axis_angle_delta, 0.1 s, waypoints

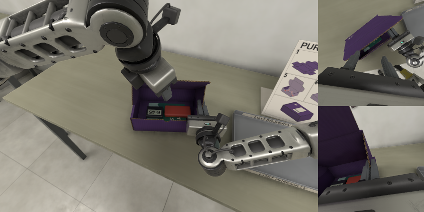R 463 -149 119, 100 -5 -5, -5 -100 -1, 2. L 388 4 272, 40 -19 -89, -75 -63 -20, 63. Base. Head 0 50. Camera 117 0 516, 65 0 -76, 0 -100 0

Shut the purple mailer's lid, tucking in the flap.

right position: 0.1 0.0 0.0; rotation: -0.27 0.62 -0.74 0.6; gripper: 0.0
left position: 5.0 -3.4 2.1; rotation: 0.42 0.36 -0.83 26.3; gripper: 6.8
base: 0.0 0.0 0.0
head: 0.3 -0.2
